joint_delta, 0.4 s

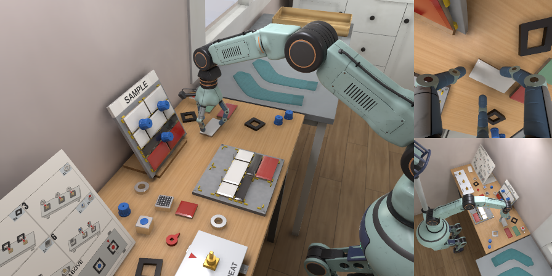R joints 17 46 59 4 64 77, 596 -181 45, 0 0 -100, -8 -100 0, 70, tips 0 -43 145, 37 22 146, -38 21 145. Torso joints 172. Base. Camera 213 735 732, 31 -73 -61, -92 -39 -1

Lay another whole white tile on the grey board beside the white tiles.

R498513500500487501501t500500501i501500500m500501500 B500500500
